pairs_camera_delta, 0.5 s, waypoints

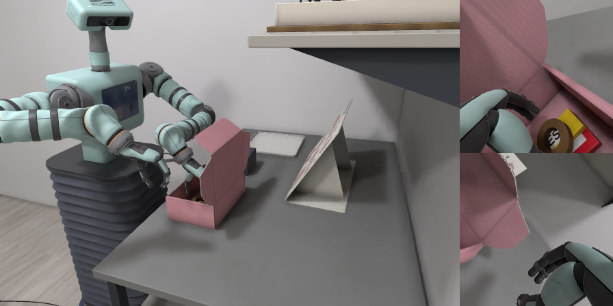R -181 74 814, 20 92 34, 95 -9 -31, 26, tips 13 20 104, 18 59 106, 4 58 106. L -95 128 1029, 4 92 39, -92 -12 38, 67, tips 13 1 105, 18 -79 105, 3 -79 105. Base. Camera 578, -3 -92 -39

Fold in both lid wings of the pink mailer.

R: position x=+0 y=+0 z=+0 rotation rx=+0.0 ry=+0.2 rz=-0.3 grip=-1 thumb thumb_x=+0 thumb_y=-1 thumb_z=+1 index index_x=+0 index_y=-1 index_z=-1 | L: position x=+17 y=-80 z=+7 rotation rx=-0.2 ry=-0.1 rz=+0.4 grip=+1 thumb thumb_x=-1 thumb_y=+0 thumb_z=+0 index index_x=+0 index_y=+0 index_z=+0 middle middle_x=+0 middle_y=+1 middle_z=+0 | base forward=+0 left=+0 turn_left=+0.0
